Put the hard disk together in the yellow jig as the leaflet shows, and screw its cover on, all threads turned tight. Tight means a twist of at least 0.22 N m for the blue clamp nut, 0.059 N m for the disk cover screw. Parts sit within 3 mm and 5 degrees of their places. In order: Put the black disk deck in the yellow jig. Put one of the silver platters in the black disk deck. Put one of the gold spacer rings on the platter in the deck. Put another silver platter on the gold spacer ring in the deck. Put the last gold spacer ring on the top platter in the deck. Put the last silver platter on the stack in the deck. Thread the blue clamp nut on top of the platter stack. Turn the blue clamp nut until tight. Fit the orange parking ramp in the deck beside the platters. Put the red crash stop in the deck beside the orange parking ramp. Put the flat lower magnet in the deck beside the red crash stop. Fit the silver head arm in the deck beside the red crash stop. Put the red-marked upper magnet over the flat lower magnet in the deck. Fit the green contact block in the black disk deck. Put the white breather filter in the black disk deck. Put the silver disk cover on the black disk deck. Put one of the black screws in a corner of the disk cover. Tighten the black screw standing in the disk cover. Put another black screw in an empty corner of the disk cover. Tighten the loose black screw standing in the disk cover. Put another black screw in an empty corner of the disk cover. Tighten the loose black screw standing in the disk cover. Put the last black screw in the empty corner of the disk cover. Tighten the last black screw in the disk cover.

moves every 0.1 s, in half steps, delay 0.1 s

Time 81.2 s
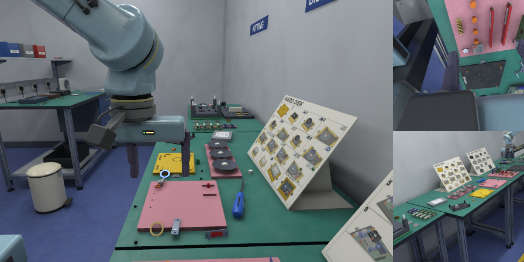C517 R478541336501600500600499504072e407450338

hold
B504500500
B513500500
B526500500
B538500500
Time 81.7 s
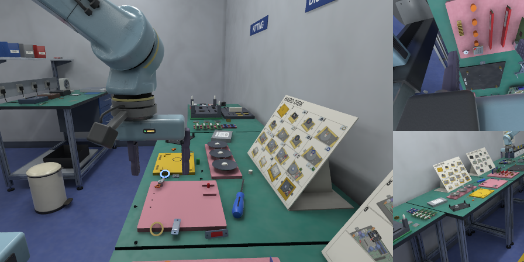C517 R478541338501600500600499504072e406450340

B548500500
B556500500
B561500500
B561500500
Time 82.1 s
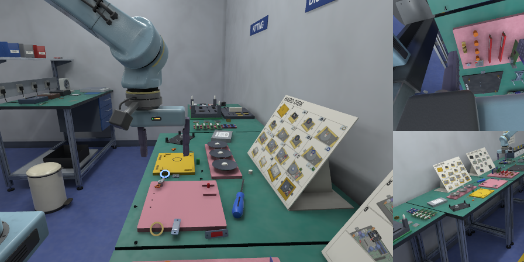C517 R477541361501600500600499504072e406450360

B559500500
B554500500
B546500499
B536500499
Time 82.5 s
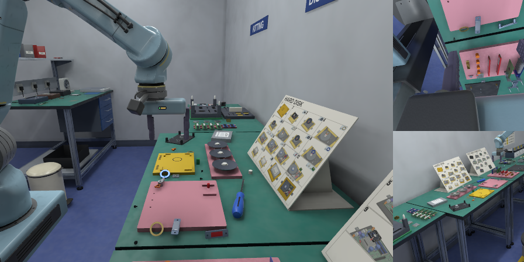C517 R477541384501600500600499504072e405450386

B520500500
hold
hold
hold
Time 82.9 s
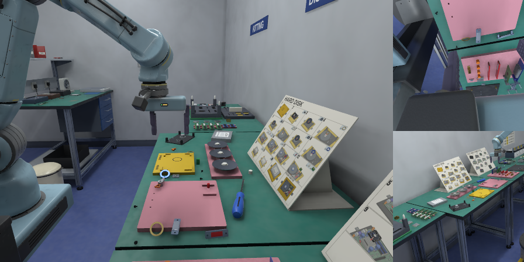C517 R476541393501600500600499504072e404450396

hold
hold
R501506531502500501466
R502512569506500501500
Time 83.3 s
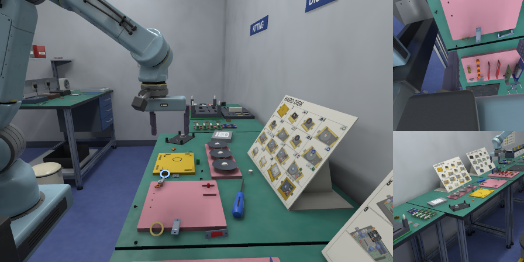C517 R476541393501600500600499504072e404450395

R502518597508500501500
R504518609509500500500
R504520618511498500500
R504522622511498500500
